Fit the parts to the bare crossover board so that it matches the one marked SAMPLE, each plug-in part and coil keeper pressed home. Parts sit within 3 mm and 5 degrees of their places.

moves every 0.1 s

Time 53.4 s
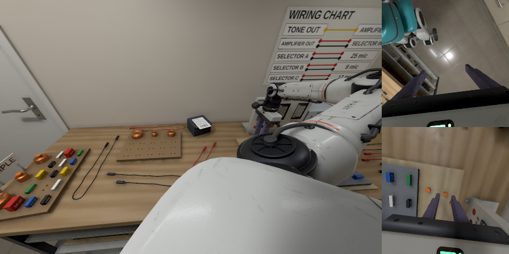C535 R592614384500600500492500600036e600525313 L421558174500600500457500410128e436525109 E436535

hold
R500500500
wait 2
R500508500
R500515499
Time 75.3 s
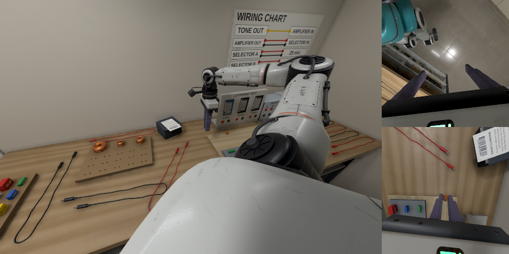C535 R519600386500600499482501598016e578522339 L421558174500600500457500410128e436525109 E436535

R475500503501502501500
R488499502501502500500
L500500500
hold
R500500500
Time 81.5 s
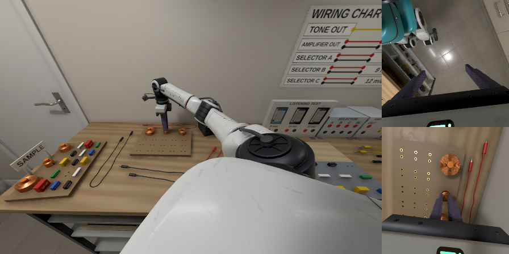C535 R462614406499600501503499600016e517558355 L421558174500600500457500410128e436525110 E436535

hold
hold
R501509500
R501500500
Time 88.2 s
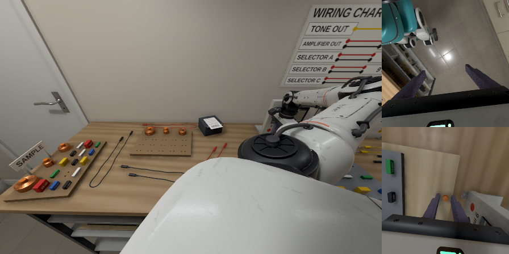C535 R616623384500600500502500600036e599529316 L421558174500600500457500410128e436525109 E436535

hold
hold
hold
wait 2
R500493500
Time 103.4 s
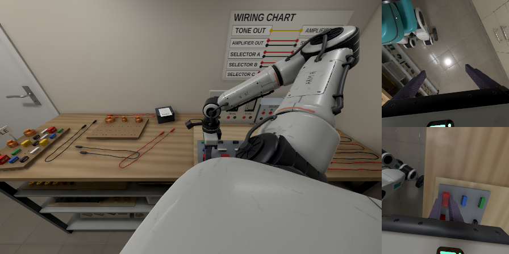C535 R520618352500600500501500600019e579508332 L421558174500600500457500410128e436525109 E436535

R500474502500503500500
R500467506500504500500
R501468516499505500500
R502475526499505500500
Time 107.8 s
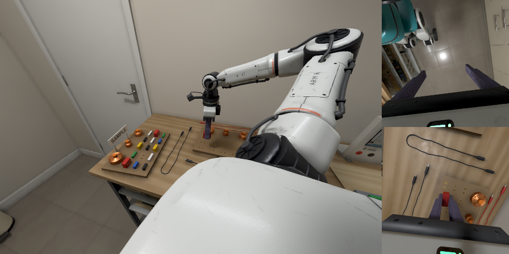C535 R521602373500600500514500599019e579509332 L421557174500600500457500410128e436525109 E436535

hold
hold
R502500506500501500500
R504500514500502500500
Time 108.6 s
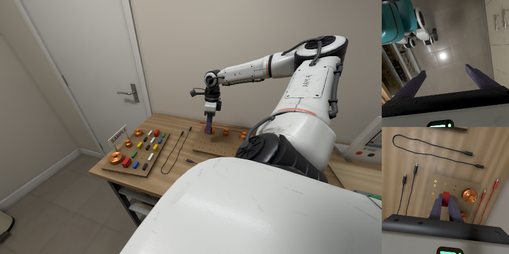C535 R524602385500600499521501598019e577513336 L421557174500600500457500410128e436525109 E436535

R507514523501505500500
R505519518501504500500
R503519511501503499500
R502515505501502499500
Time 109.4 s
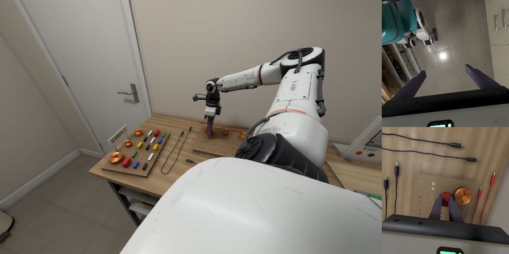C535 R527612393500600501529499596019e574518340 L421557174500600500457500410128e436525109 E436535

hold
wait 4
R491504502
R483507503
R485509502
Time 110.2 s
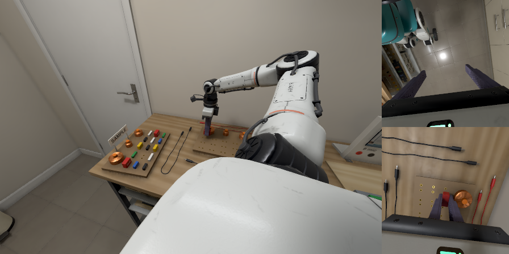C535 R523613394500600500529500596019e572520343 L421557174500600500457500410128e436525109 E436535

R492508501
R497506500
R499505500
R500506500
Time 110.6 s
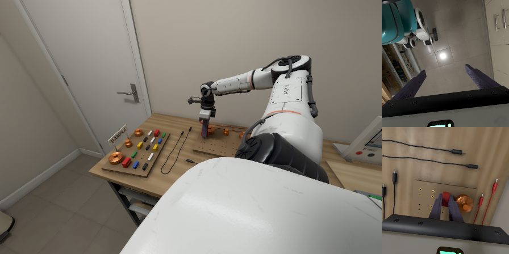C535 R520616394500600501529499596019e571523344 L421557174500600500457500410128e436525109 E436535

R500506500
R500505500
R500506500
hold
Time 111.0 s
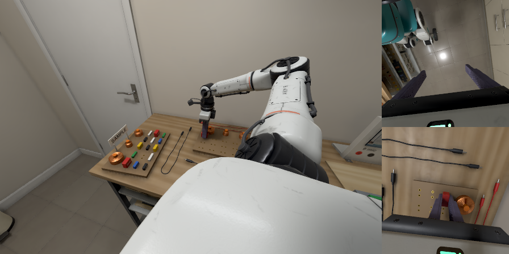C535 R520618394500600501529499596019e570523345 L421558174500600500457500410128e436525109 E436535

R500505500
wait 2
R500510500
R500515500
R500518500
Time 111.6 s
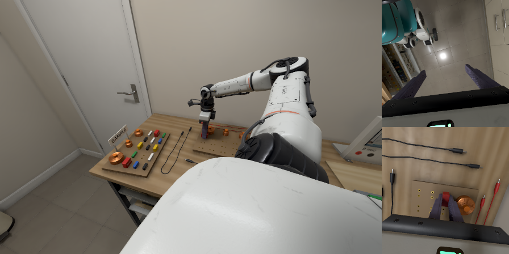C535 R520619395500600501529499596019e570524345 L421558174500600500457500410128e436525110 E436535

R500522500
hold
R500518500
hold
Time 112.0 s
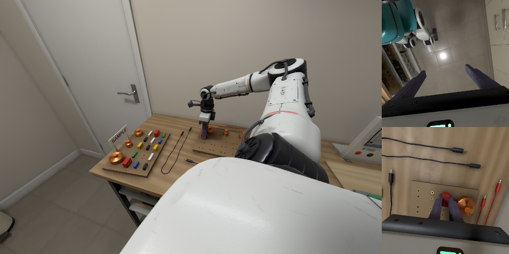C535 R520620395500600501529499596019e570524346 L421558174500600500457500410128e436525110 E436535

hold
R500508500
R500500500
R500498500
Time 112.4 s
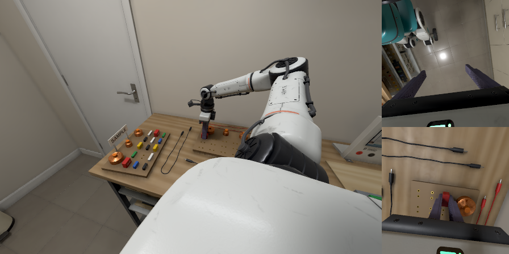C535 R520620394500600500529500596019e570523344 L421557174500600500457500410128e436525109 E436535

hold
hold
hold
R500498500500500500510
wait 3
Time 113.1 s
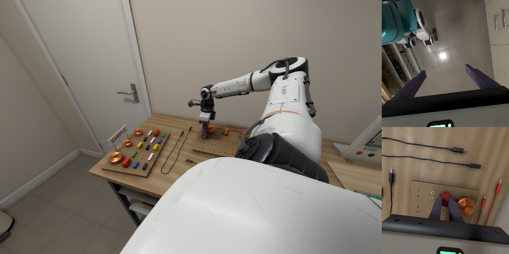C535 R521620394500600500529500596019e570524344 L421557174500600500457500410128e436525109 E436535

hold
hold
hold
hold
hold
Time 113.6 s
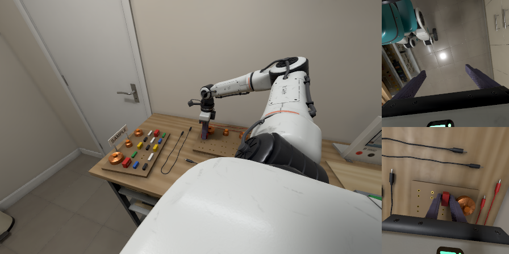C535 R521619394500600501529500596029e570523345 L421557174500600500457500410128e436525109 E436535

R500494500500498500500
R500485500500495500500
R501474500500492500500
R504467498499490500500
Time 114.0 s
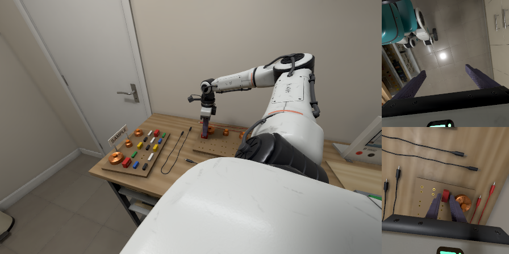C535 R521611394500600500520500598029e571521343 L421557174500600500457500410128e436525109 E436535

R513466493499488500500
R523471488500487500500e517481480
R532483484500487500500
R537494482500487500500
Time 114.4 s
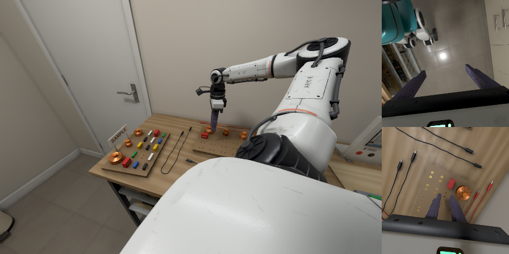C535 R532601388500600501501500600029e578513335 L421557174500600500457500410128e436525109 E436535

R532499485499489500500
R522500489499492500500
R511500495
R504500499
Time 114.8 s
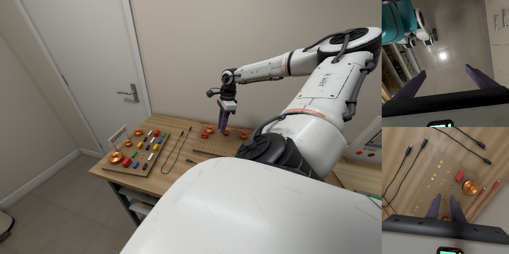C535 R540600384499600500491500600029e584509327 L421557174500600500457500410128e436525109 E436535

hold
R500501500500500499500
hold
hold
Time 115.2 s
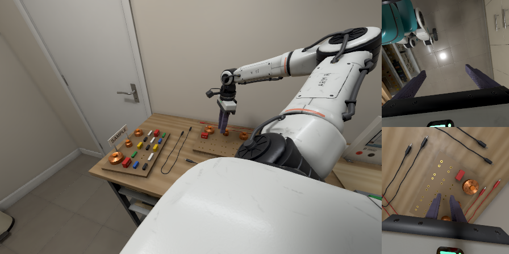C535 R540600384500600500491500600029e583509327 L421557174500600500457500410128e436525109 E436535

hold
B500500494
B500500484
B500500472
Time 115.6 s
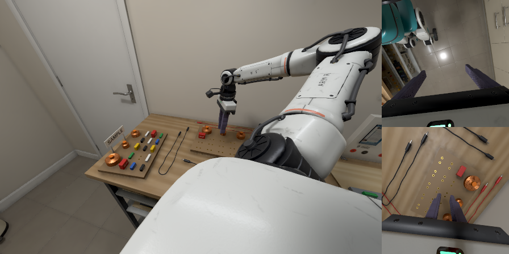C535 R540600384500600500491500600029e582509328 L421557174500600500457500410128e437525108 E436535

R501500500 L500500501 B499500461
B499500452
R501500500 B499500443
R501500500 B500500436
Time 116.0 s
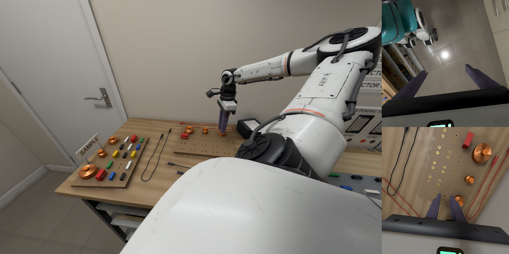C535 R541600384500600500491500600029e581509329 L421557174500600500457500410128e439524107 E436535

B500500430
R501500500 L500500501 B499500426
B499500424
B499500424
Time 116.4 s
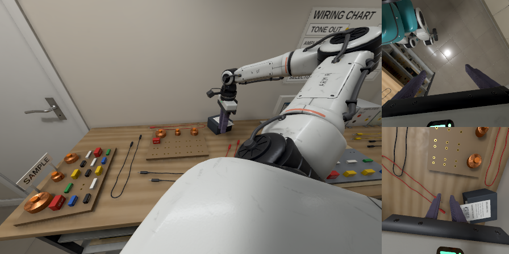C535 R541600384500600500491500600029e580509329 L421557174500600500457500410128e439524107 E436535

B499500425
B499500427
B499500432
B499500438
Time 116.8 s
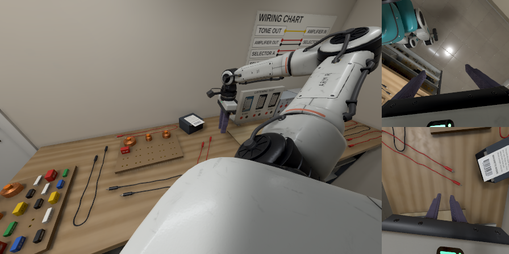C535 R541600384500600500491500600029e581509329 L421557174500600500457500410128e438524107 E436535

B500500446
R499500500 B500500455
L499500499 B500500466
L500500499 B499500476
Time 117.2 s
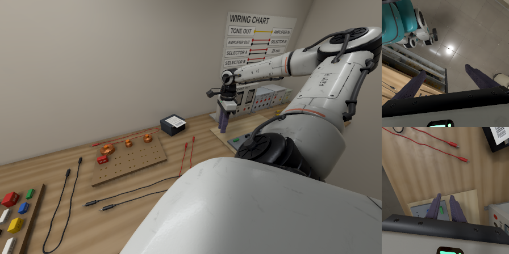C535 R541600384500600500491500600029e583509328 L421557174500600500457500410128e437524108 E436535

R499500499 B500500487
L501500499 B500500493
R499500500 B500500489
B500500483
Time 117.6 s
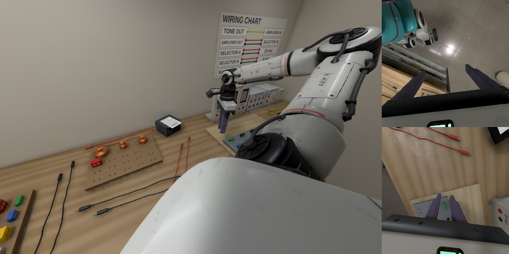C535 R541600384500600500491500600029e583509328 L421557174500600500457500410128e437525108 E436535

B500500486
hold
hold
hold
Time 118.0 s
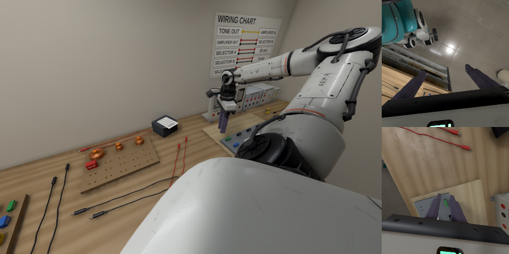C535 R541600384500600500491500600029e584509327 L421557174500600500457500410128e436525109 E436535

hold
R502501499500499500500
R510504495500495500500
R520506490500490500500
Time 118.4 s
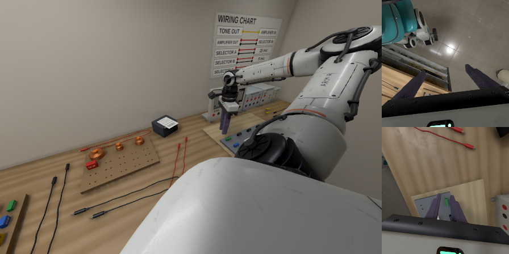C535 R544602383500600500486500599029e585509326 L421557174500600500457500410128e436525109 E436535

R526507488500487500500
R529507486500485500500
R530508486500485500500
R529509486500486500500
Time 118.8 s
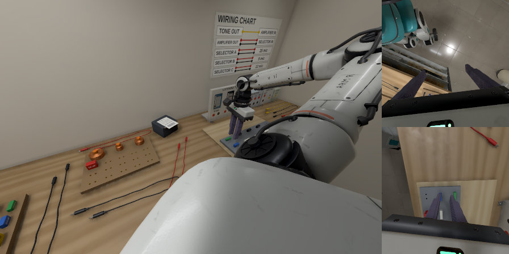C535 R557605377500600500464500593029e590508318 L421557174500600500457500410128e436525109 E436535

R522513489499487500500
R515515493499490500500
R507511497500494500500
R502506499500497499500
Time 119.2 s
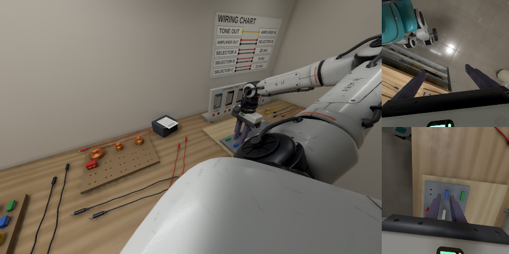C535 R562610374499600500452500588029e593509314 L421557174500600500457500410128e436525109 E436535

hold
R500501500
hold
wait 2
R499507501500499500500
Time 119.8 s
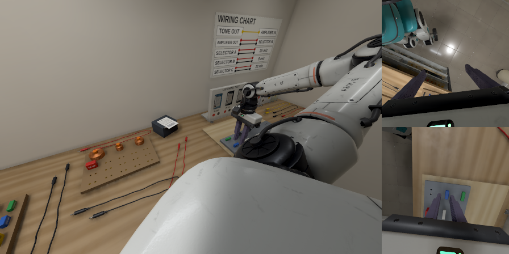C535 R562611374500600500452500588029e593509315 L421557174500600500457500410128e436525109 E436535

R499514502
R498517502
R499515502
R499511501
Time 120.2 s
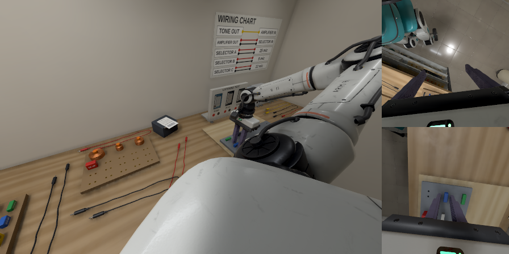C535 R561617375500600499451501587029e592512318 L421557174500600500457500410128e436525109 E436535

R499506501
R500503500
hold
hold
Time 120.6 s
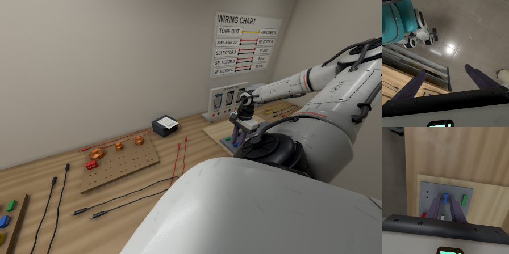C535 R561619375500600500451500587029e592512319 L421557174500600500457500410128e436525109 E436535

R500499500500499500471
hold
R500500500
hold
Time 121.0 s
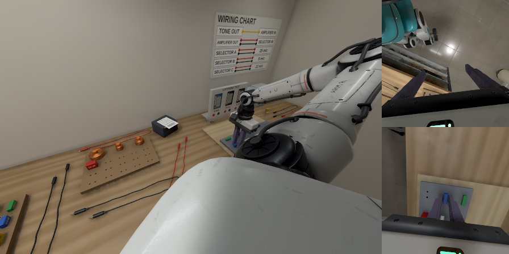C535 R561619375500600500450500587012e592512319 L421557174500600500457500410128e436525109 E436535

hold
hold
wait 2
R500494500
R499485500
